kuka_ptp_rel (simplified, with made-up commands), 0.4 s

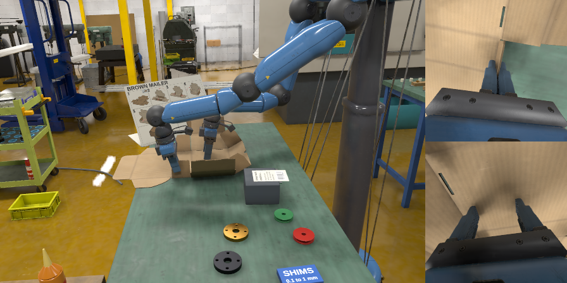R joints -21 10 89 -4 -89 21, 505 -64 17, 18 0 -98, 0 100 0, 71. L joints -6 47 33 9 -91 5, 624 122 48, -21 -14 -97, -1 99 -14, 7. Torso joints 762. Base. Camera 521 1251 616, -3 -92 -38, -100 5 -4

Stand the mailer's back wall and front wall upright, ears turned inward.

R: PTP_REL {A1 -0.03, A2 -0.08, A3 0.17, A4 -0.02, A5 -0.07, A6 0.02}
L: PTP_REL {A1 -0.33, A2 -5.37, A3 11.05, A4 -0.71, A5 -2.73, A6 0.89}
L: GRIP(0.2)
